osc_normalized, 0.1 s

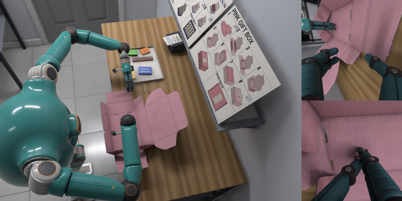R 403 -32 855, 0 4 -100, 0 100 4, 0, tips 0 24 142, 12 19 157, -12 22 157. L 460 261 893, 0 -82 -58, -2 58 -82, 59, tips 0 39 145, 12 -38 147, -12 -38 147. Base. Camera 335 -531 2120, 16 49 -86, 98 -21 7

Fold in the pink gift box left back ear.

[0.004, 0.002, -0.034, -0.008, -0.001, -0.002, 1.00, 0.000, 0.000, 0.000, 0.000, 0.000, 0.000, 0.000, 0.000, 0.000, -0.002, 0.001, -0.005, 0.000, 0.000, 0.000, 0.05, 0.000, 0.000, 0.000, 0.000, 0.000, 0.000, 0.000, 0.000, 0.000, 0.000, 0.000, 0.000]
